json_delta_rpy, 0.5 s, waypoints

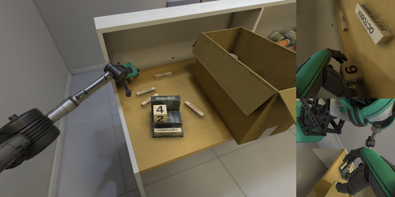R 330 -303 305, 49 19 -85, -58 80 -16, 57, tips 15 11 124, 23 82 125, 7 83 125, -10 40 66, -21 39 60. L 771 331 37, 46 54 -70, -78 63 -4, 80, tips 15 1 124, 24 -94 126, 6 -94 125, -10 -40 66, -22 -39 59. Base. Head 16 31. Camera 175 24 481, 70 23 -68, 27 -96 -6

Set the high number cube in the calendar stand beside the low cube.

{"right": {"position": {"x": 0.0, "y": 0.1, "z": 0.0}, "thumb": {"thumb_x": 0.1, "thumb_y": -0.3, "thumb_z": 0.0}, "index": {"index_x": 0.0, "index_y": -0.1, "index_z": 0.0}, "middle": {"middle_x": 0.0, "middle_y": 0.2, "middle_z": 0.0}, "ring": {"ring_x": 0.0, "ring_y": 0.1, "ring_z": 0.0}, "little": {"little_x": 0.2, "little_y": -0.1, "little_z": 0.1}}, "left": {"position": {"x": 0.0, "y": 0.8, "z": -0.4}, "grip": 0.65, "thumb": {"thumb_x": 0.1, "thumb_y": -9.9, "thumb_z": 0.0}, "index": {"index_x": 0.0, "index_y": 7.1, "index_z": 0.0}, "middle": {"middle_x": 0.0, "middle_y": 9.2, "middle_z": 0.0}, "ring": {"ring_x": -0.1, "ring_y": -0.1, "ring_z": -0.6}, "little": {"little_x": 1.0, "little_y": 0.0, "little_z": 0.0}}, "base": {"forward": 0.1, "left": 0.1, "turn_left": 0.0}}
